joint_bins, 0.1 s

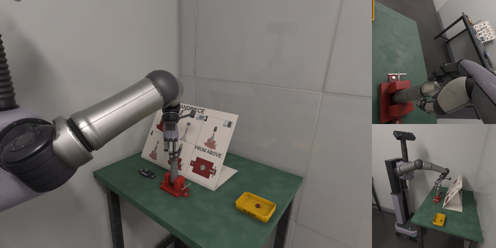R joints 116 15 50 74 127 106 3, 481 -105 146, 0 0 -100, -75 -66 0, 34, tips 13 16 104, 20 63 105, 5 63 105, -8 34 55. Torso joints 788. Camera -43 -605 509, 72 61 -32, 65 -76 1

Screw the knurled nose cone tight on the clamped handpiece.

135 131 128 147 109 118 102 109 128 128 128 128 128 128 128 128 128 128 128 128 128
